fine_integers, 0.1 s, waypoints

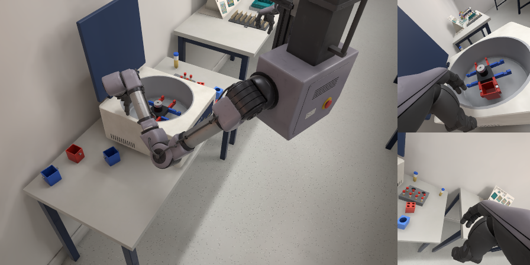R 504 -399 400, 0 0 -100, 100 -1 0, 53, tips 15 13 124, 24 81 125, 5 81 125, -11 40 66, -27 38 59. L 535 372 259, 1 2 -100, -71 71 1, 62, tips 15 -8 125, 24 -85 125, 5 -85 126, -11 -40 65, -27 -38 59. Base. Camera -453 833 1183, 53 -46 -71, -63 -78 4
50433,-39928,40027,22294,22079,-38,5320,1507,1278,12439,2354,8060,12531,500,8135,12539,-1130,4000,6568,-2710,3783,5906,53477,37179,25874,-11994,28867,201,6168,1493,-823,12464,2393,-8475,12548,500,-8507,12569,-1132,-4005,6517,-2707,-3763,5855,0,0,0

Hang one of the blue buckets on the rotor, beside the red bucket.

50377,-39962,40039,22291,22069,-67,5375,1502,1307,12437,2363,8055,12534,500,8178,12534,-1141,3998,6578,-2717,3781,5915,53239,45290,23350,-16612,26552,40,6096,1492,-754,12465,2413,-8423,12544,500,-8552,12570,-1153,-3999,6541,-2737,-3765,5869,-6,2,1
